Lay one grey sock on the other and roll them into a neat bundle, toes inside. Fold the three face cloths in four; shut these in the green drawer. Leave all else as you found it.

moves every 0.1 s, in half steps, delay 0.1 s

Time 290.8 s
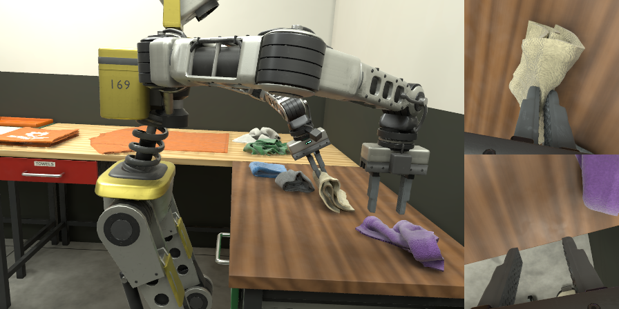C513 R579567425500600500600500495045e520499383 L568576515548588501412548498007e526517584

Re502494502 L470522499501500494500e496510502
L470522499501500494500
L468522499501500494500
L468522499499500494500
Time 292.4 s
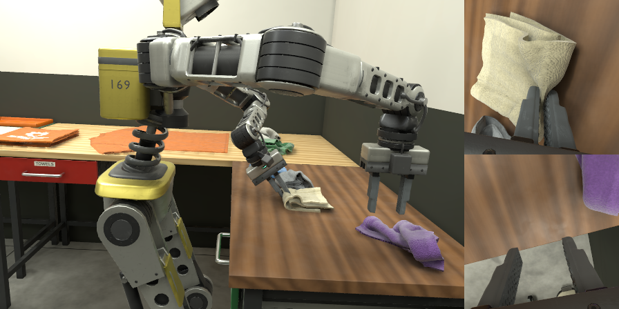C513 R579567425500600500600500495045e521498384 L544592515561579502421561498007e521532583

hold
R503506514500502500500 L498502500499500512509
R505512531500506498500 L494504499500500524521
R505512537500508498500 L490502501499500530500
R505512537500508498500 L486498501499500534508
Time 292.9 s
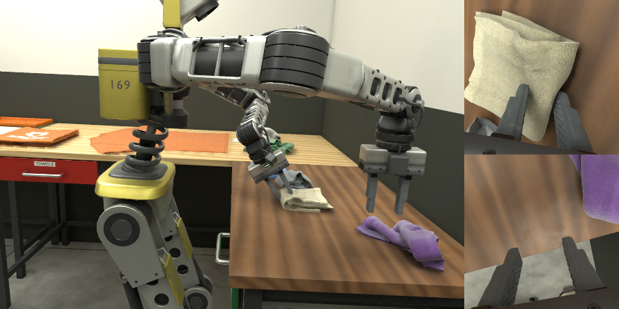C513 R579568429501600500600499492045e522499385 L543592515552586502414552498028e521530584

R505512537500508500500 L484486499499500534500
R505514537500508500500 L482474498497500532500
R505512535500510498500 L494464501494500524500
R505512535500510498500 L508460505489500515500
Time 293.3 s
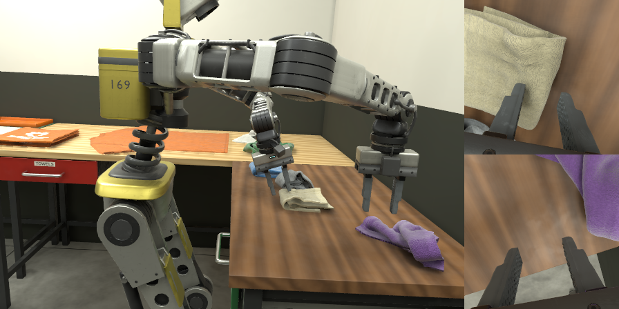C513 R580571437501600500599499486045e526500390 L540588515530596500404529498036e522526586

R505512535498508498500 L516460505487500513500
R503512534498506498500e516500524 L516462503487502513500
R503512534500508498500e518498526 L516462503487502511500
R505512537500508498500 L514462505485502511500e488474523
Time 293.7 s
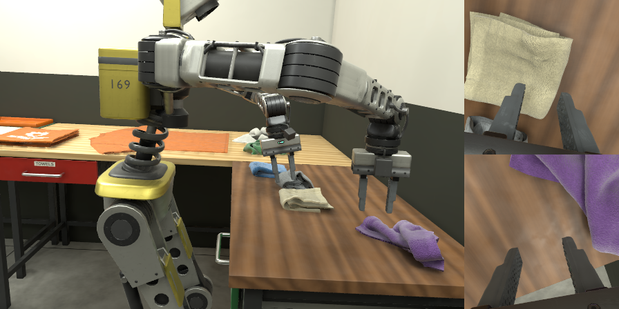C513 R581574444503600499598497480045e529501395 L543579516520598490402520496036e520520591

R505514535500508500500 L514464505483502509500
R505514535500508500500 L514468503481500506500
R503516534500508498500 L512474501479502506500
R503518532500506498500 L510476501477502506500
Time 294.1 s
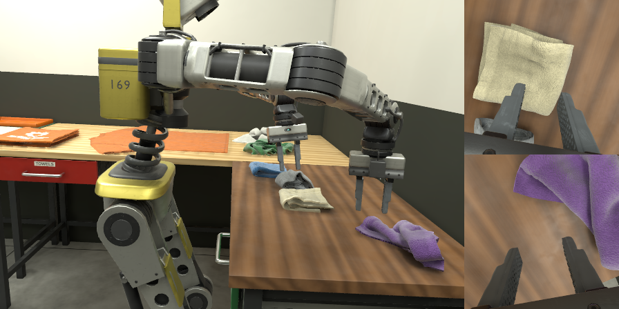C513 R582577452503600499596497473045e533502401 L546571516514596477401513495036e516515597

R503520528 L508476501475502506500
R503524528 L508476501476502504500
R504526526 L510476501476504504500
R502528524 L510478499476504504500
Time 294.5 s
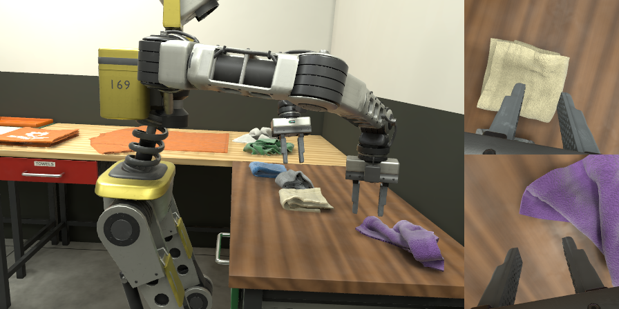C513 R583582459504600499596496472045e535505407 L548566517510591460400508495036e511514603

R500528524 L508478499476502504500
R502528524 L508476501476502504500
R502528524 L508474501475502506500
R502528524 L508474501475502506500
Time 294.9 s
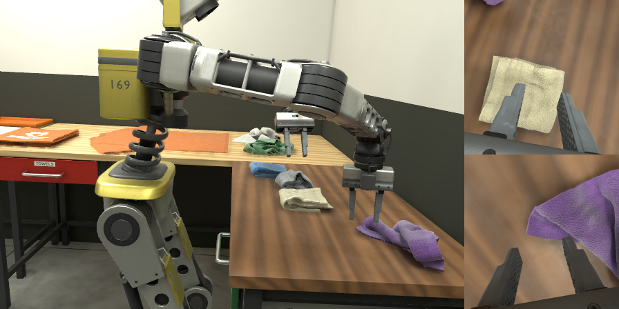C513 R583588464504600499596496472045e537509412 L549561517506582443400504496036e505515606

R501530514 L508476501476502504500
R500530504 L508478501478502504500
R500524500 L506486501486502503500
R500516500 L502494500
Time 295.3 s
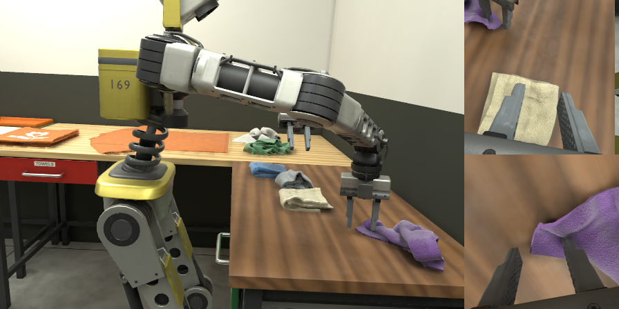C513 R583594467504600499596496472045e537513416 L551556517502571430400500497036e502516609

R500510500
R500506500
hold
hold
R502504498500500500492
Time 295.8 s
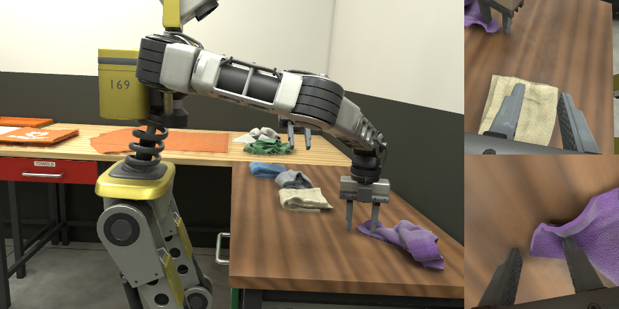C513 R583596467504600499596496472045e537514416 L551555517502571429400500497036e501516609

R504504498500500498486
R504504496498500496500
R506504497498500496493
R506504497498500496500
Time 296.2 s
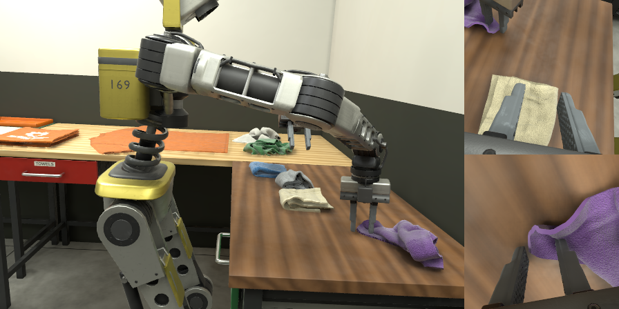C513 R584596467506600498596493472031e537514416 L551555517502571429400500497036e501516609

R506504499499500494495
R506502497497500492500
R506502497497500490494e502488498
R506502497497500490500
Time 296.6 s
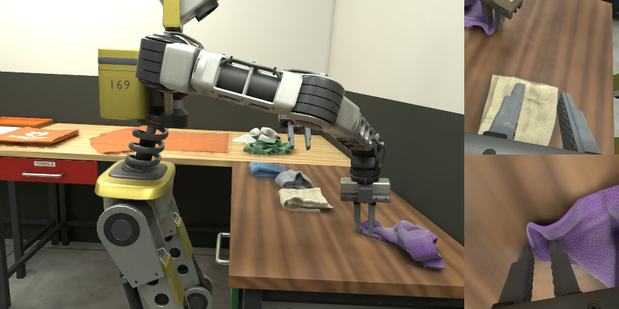C513 R586596466512599497595488472019e537514416 L551555517502571429400500497036e501516609

R506502497495500490496
R506502497497502492500
R506500499499500494495
R506500497
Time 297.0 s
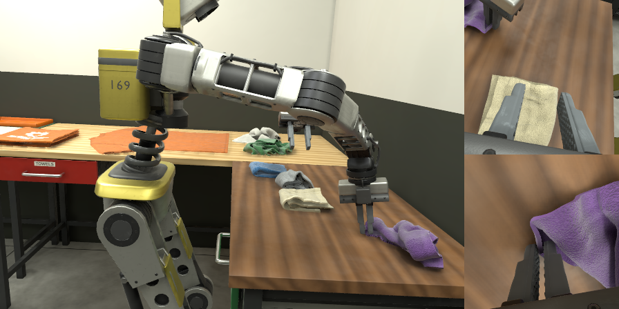C513 R587596466519598495594480472008e538512416 L551555517502571429400500497036e501516609

R504500498
R502500498
hold
hold
R502492500
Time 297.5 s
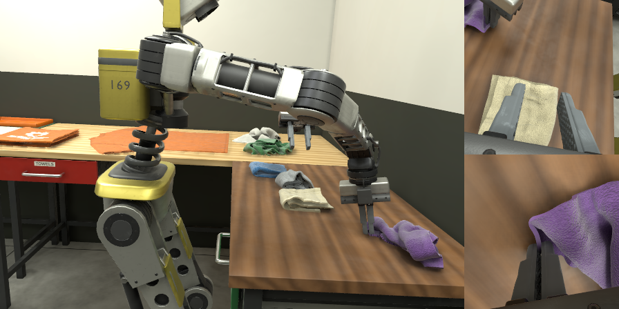C513 R588596465520598494594479472003e538512416 L551555517502571429400500497036e501516609

R502484500
R506472499
R509464493
R509456491502500502500
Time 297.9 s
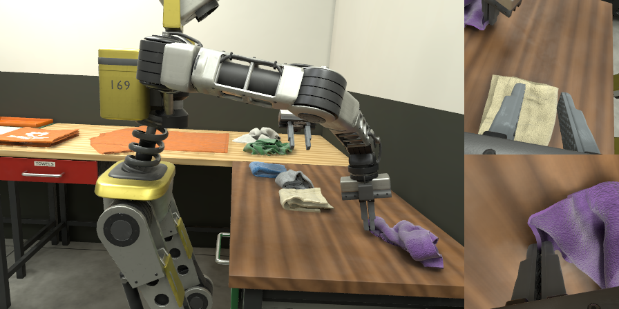C513 R589592465521598494594479472003e538510415 L551555517502571429400500497036e501516609

R509450489506498503500
R507446487512494503500
R507446485516490503500
R507448485516490503500
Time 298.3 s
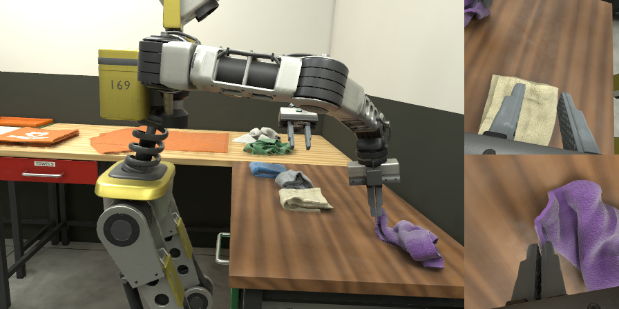C513 R591582463519598499595481473003e536506410 L551555517502571429400500497036e501516609

R508448483516490503500e485478465
R504448482516490503500
R500448482516490503500
R497448484516490503500
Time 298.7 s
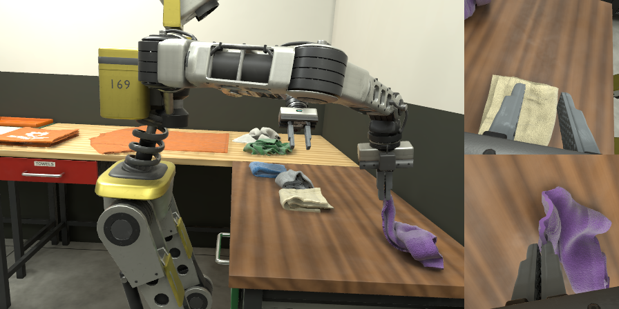C513 R592570459516598513597487479003e533502402 L551555517502571429400500497036e501516609

R495446484514492503500
R489448485512492505500
R487448487512492503500
R485446487512492503500
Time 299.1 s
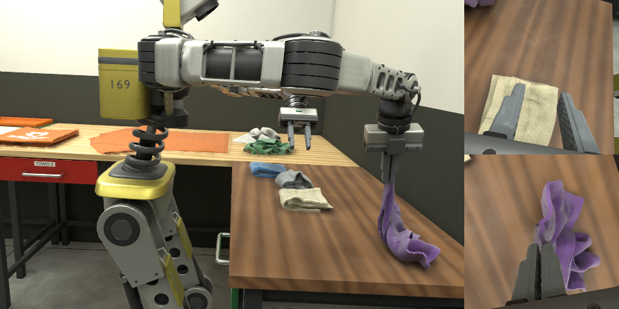C513 R591558455513596524598491484003e529499395 L551555517502571429400500497036e501516609

R483446486510494503500
R481448486510494503500e480480476
R481446486512492503500
R481446486512492503500
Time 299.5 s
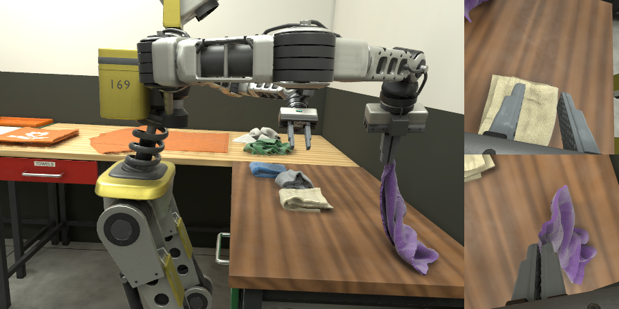C513 R587546452510594532599494489003e525496389 L551555517502571429400500497036e501516609

R481448488512492503500
R479448490510494503500
R477448488510494503500
R475448490508494503500
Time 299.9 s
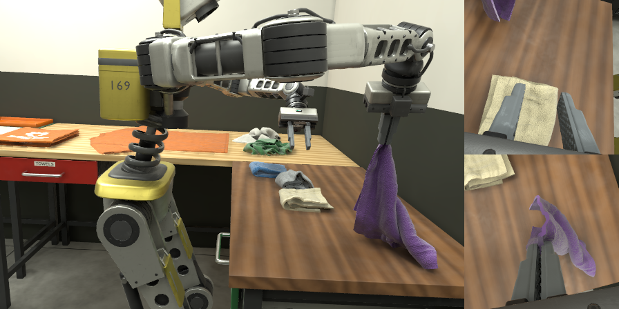C513 R583535449506591541600496494003e521494385 L551555517502571429400500497036e501516609

R473450492508496503500
R470452493506496503500e481484484
R468452493506496503500e483482486
R468452493506496503500e485484489
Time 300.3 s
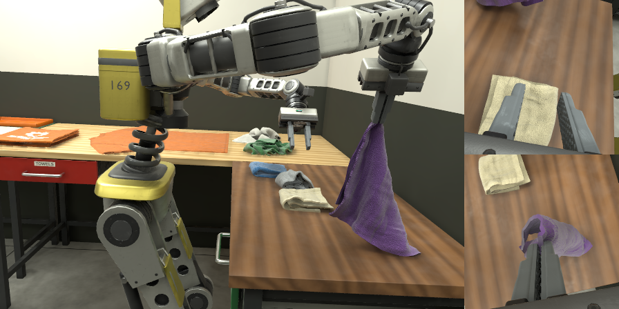C513 R577523447503589546600498497003e517491381 L551555517502571429400500497036e501516609

R468452493506496503500
R468450495506496501500
R466450495506496501500
R466452493506496503500
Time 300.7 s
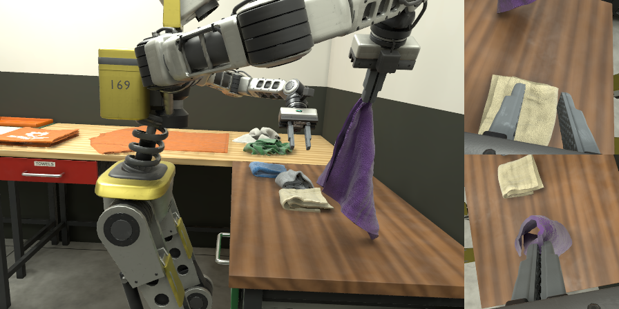C513 R570513446501587550600499499003e514488378 L551555517502571429400500497036e501516609

R470456493506496503500
R482472496
hold
hold
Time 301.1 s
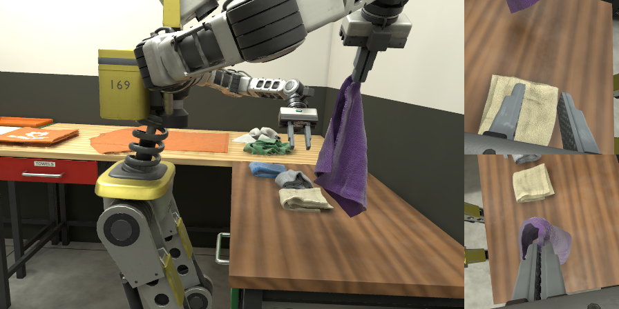C513 R563504445499585553600500502003e511486377 L551555517502571429400500497036e501516609

hold
hold
hold
hold
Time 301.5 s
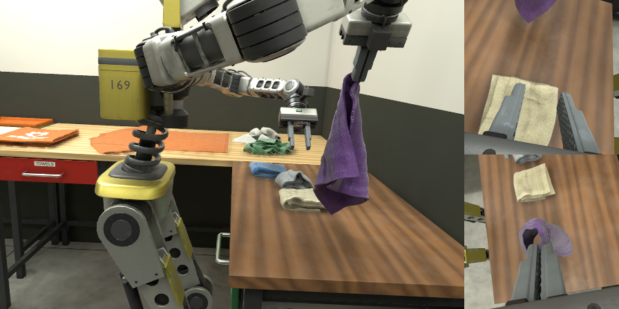C513 R563504445499585553600500502003e511486377 L551555517502571429400500497036e501516609

hold
hold
hold
hold
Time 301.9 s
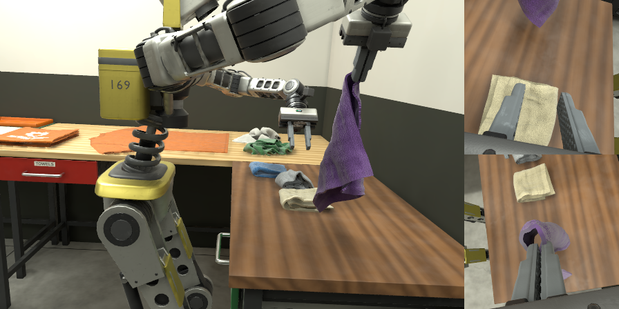C513 R564504445499585553600500502003e511486377 L551555517502571429400500497036e501516609

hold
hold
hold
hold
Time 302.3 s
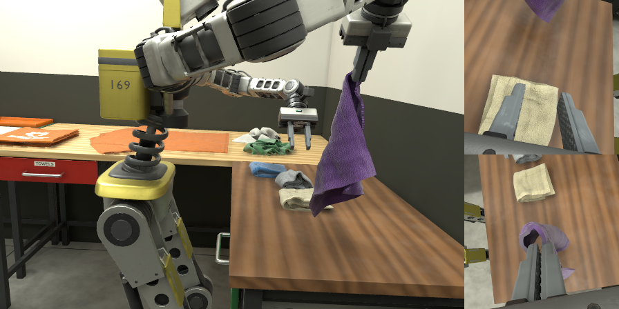C513 R564504445499585553600500502003e511486377 L551555517502571429400500497036e501516609

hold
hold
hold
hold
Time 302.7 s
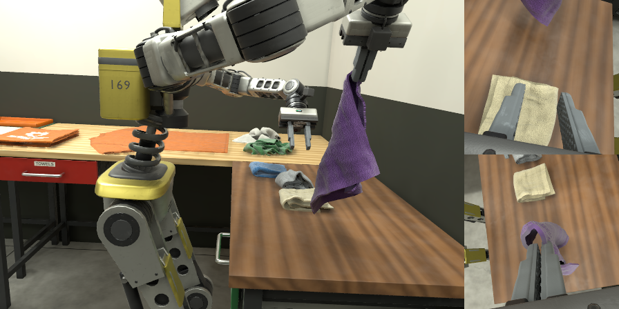C513 R564504445499585553600500502003e511486377 L551555517502571429400500497036e501516609

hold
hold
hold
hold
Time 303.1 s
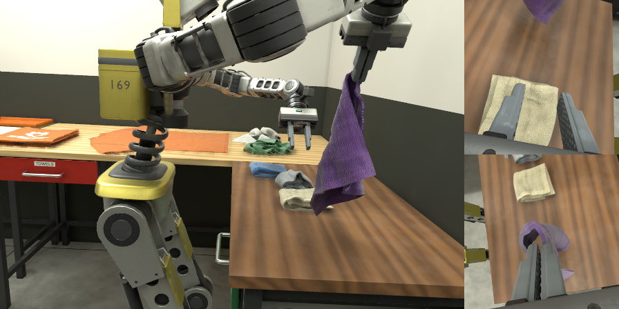C513 R564504445499585553600500502003e511486377 L551555517502571429400500497036e501516609

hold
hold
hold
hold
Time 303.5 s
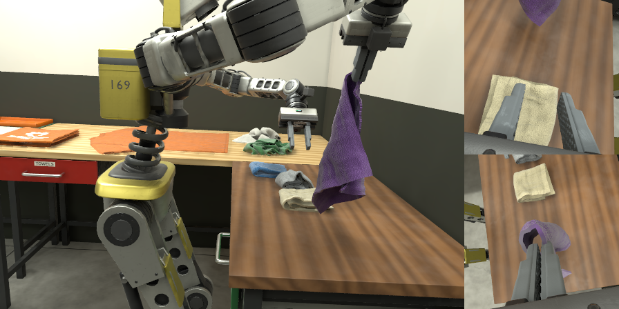C513 R564504445499585553600500502003e511486377 L551555517502571429400500497036e501516609

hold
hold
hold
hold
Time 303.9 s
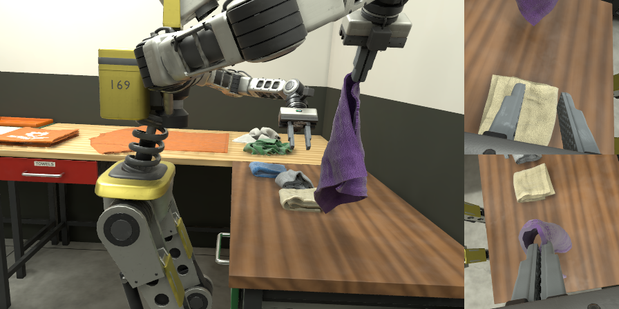C513 R564504445499585553600500502003e511486377 L551555517502571429400500497036e501516609

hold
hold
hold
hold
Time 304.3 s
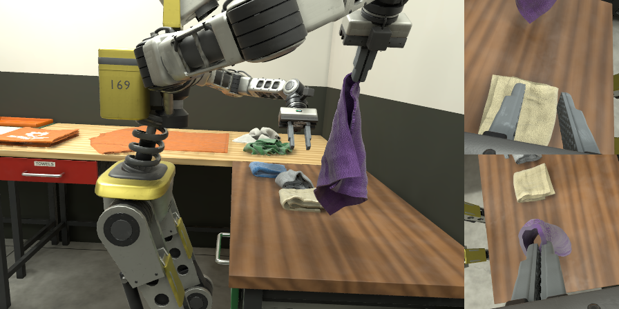C513 R564504445499585553600500502003e511486377 L551555517502571429400500497036e501516609

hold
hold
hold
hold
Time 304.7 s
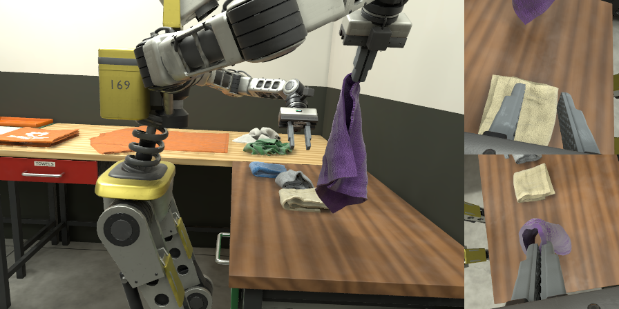C513 R564504445499585553600500502003e511486377 L551555517502571429400500497036e501516609

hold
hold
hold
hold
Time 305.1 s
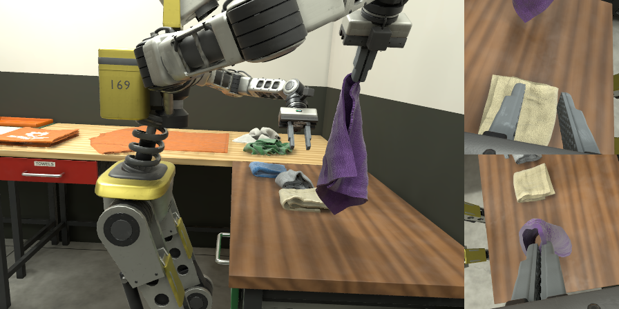C513 R564504445499585553600500502003e511486377 L551555517502571429400500497036e501516609

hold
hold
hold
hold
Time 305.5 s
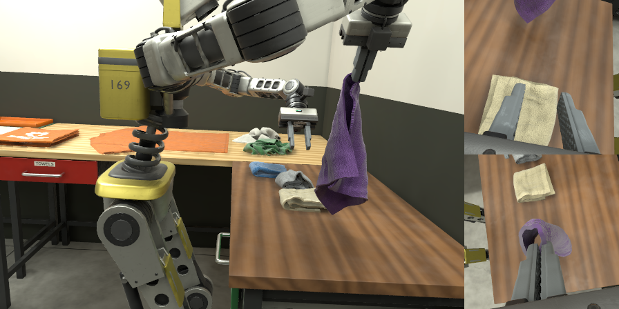C513 R564504445499585553600500502003e511486377 L551555517502571429400500497036e501516609

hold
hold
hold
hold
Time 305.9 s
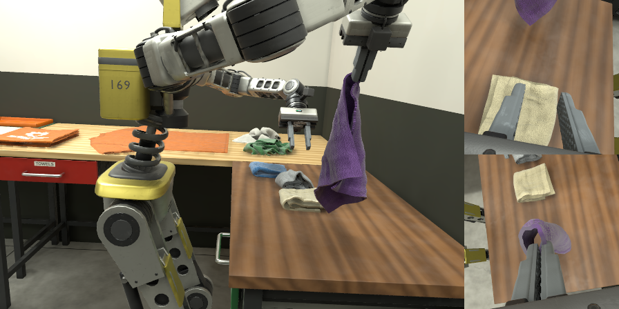C513 R564504445499585553600500502003e511486377 L551555517502571429400500497036e501516609

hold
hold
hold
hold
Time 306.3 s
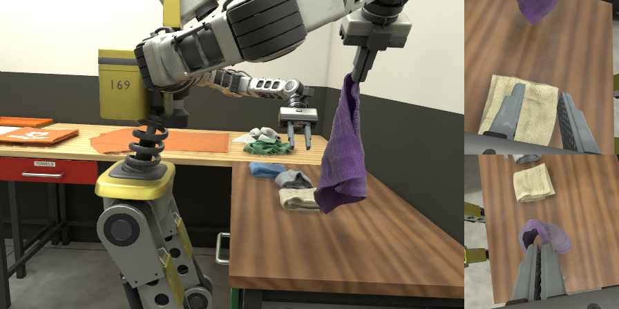C513 R564504445499585553600500502003e511486377 L551555517502571429400500497036e501516609

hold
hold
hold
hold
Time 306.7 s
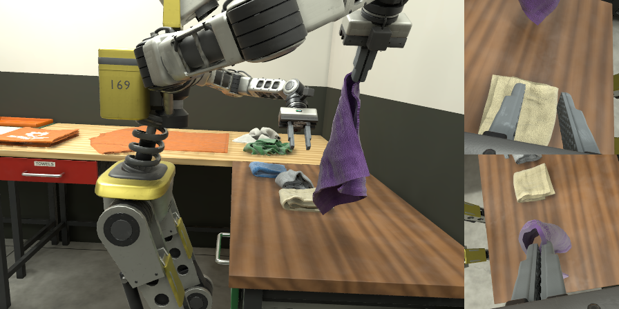C513 R564504445499585553600500502003e511486377 L551555517502571429400500497036e501516609

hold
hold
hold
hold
R500500502500514500500
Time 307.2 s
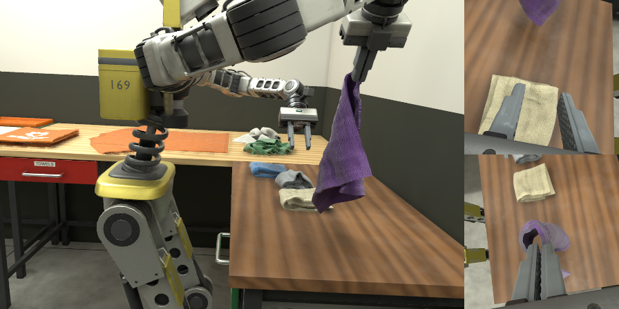C513 R564504445499585553600500502003e511486377 L551555517502571429400500497036e501516609

R500500502500528500500
R500498502500532500500 L500500500
R502498504500534500500e483490490
R503500506500534502500
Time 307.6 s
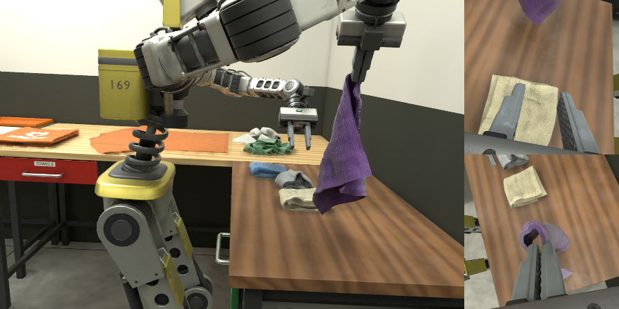C513 R564504445508585552599500485003e508487375 L551555517502571429400500497036e501516609

R503500506498534502500
R503500506498534500500
R503498508500534500500
R503500508500534500500
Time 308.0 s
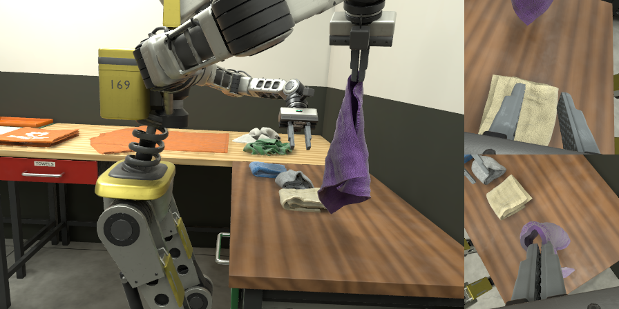C513 R564504447521586547592500460003e506485374 L551555517502571429400500497036e501516609

R505500510500534500500
R505500512500534502500
R507498513498534502500
R507500513498534500500
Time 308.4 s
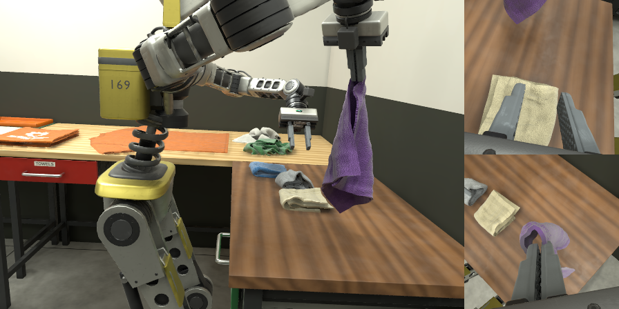C513 R565504449532586540578500438003e506483374 L551555517502571429400500497036e501516609

R505500512500536500500e507478513
R505500512500536502500e509476515
R507498515500534502500e514476519
R507500515500534500500
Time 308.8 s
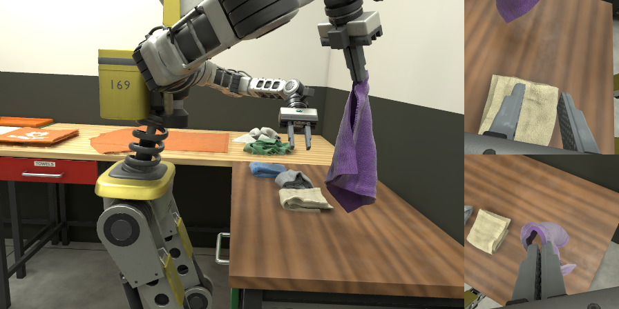C513 R567504452540586530559500419003e508479377 L551555517502571429400500497036e501516609

R507500513500534500500
R505500510500534502500
R505500510500534502500
R505500512500534502500
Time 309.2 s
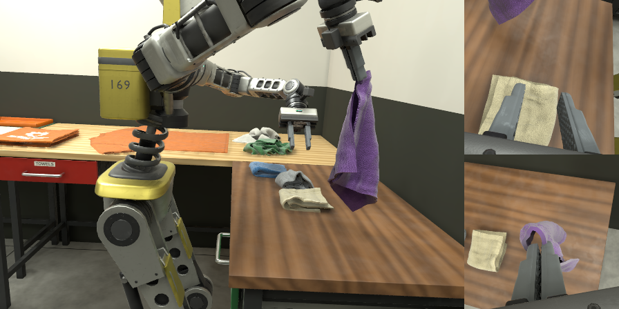C513 R568504454546587518537500407003e512474382 L551555517502571429400500497036e501516609

R505500512500534502500
R505498510500534500500
R505498509500534500500
R503500506500534502500
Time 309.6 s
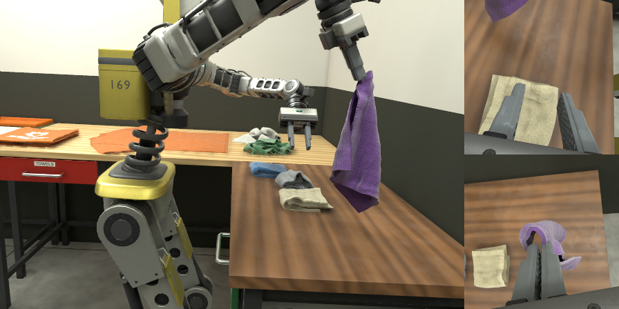C513 R569504457548587506512500401003e516470388 L551555517502571429400500497036e501516609

R503500506500534502500e511476533
R503500506500534500500
R502500504500534500500
R500500502500534502500
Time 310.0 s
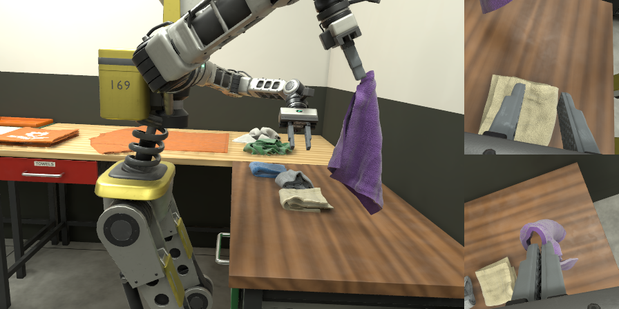C513 R570503459547588493486500401003e519465395 L551555517502571429400500497036e501516609

R500500502500532502500
R500500502500520500500
hold
hold
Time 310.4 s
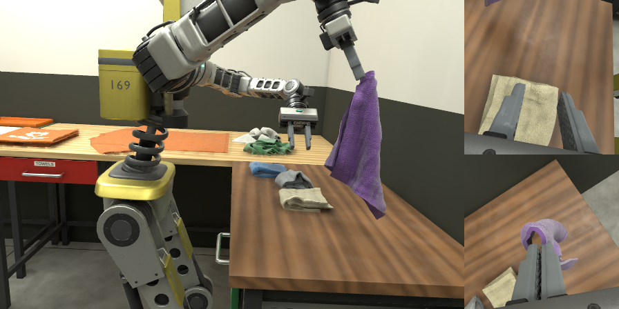C513 R570504459544588483465500406003e521463401 L551555517502571429400500497036e501516609

hold
hold
hold
hold
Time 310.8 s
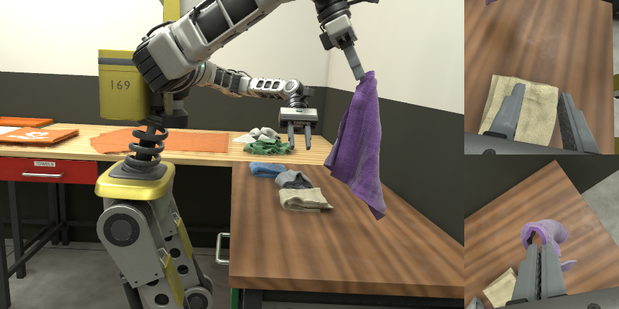C513 R570504459544588483465500406003e521463401 L551555517502571429400500497036e501516609

hold
hold
hold
hold
